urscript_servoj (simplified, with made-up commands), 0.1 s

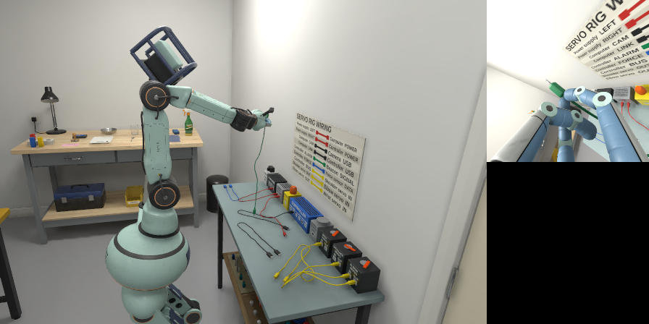R joints -6 -16 121 -77 -41 -122, 462 211 525, 68 72 -15, -3 -18 -98, 13, tips 0 28 100, 8 -2 141, -7 -2 141. Torso joints 266. Base. Camera -16 -1162 795, 25 92 -32, 97 -25 3
servoj([-0.1094, -0.2762, 2.1104, -1.3372, -0.7157, -2.1211])
rq_move(231)
set_thumb([0.000, 0.028, 0.100])
set_index([0.008, -0.002, 0.141])
set_middle([-0.007, -0.002, 0.141])
set_torso([0.266])
set_base([0.000, 0.000, 0.0000])

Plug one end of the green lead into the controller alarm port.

rq_move(228)
set_thumb([0.000, 0.028, 0.101])
set_index([-0.008, -0.003, 0.132])
set_middle([0.008, -0.004, 0.132])
